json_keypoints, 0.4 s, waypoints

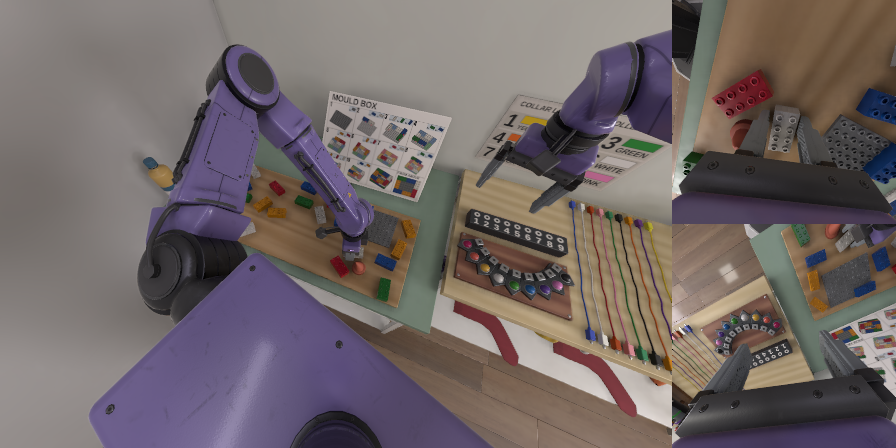R 538 -56 355, 0 0 -100, 0 100 0, 94. L 368 190 33, 0 0 -100, 85 53 0, 41. Base. Head 38 59. Camera 104 42 704, 40 31 -86, 61 -79 0
{"right": {"points": [537.9, -56.0, 474.6, 537.8, -113.0, 354.6, 538.0, 1.0, 354.7]}, "left": {"points": [367.9, 189.7, 153.0, 393.3, 205.7, 32.9, 341.9, 173.5, 33.1]}, "base": [0.0, 0.0, 0.000], "head": [0.662, 1.033]}

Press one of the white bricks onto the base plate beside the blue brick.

{"right": {"points": [537.6, -56.1, 474.6, 537.6, -113.1, 354.6, 537.8, 0.9, 354.6]}, "left": {"points": [367.8, 189.6, 150.4, 376.4, 194.9, 30.4, 358.9, 184.0, 30.5]}, "base": [0.1, 0.0, -0.001]}
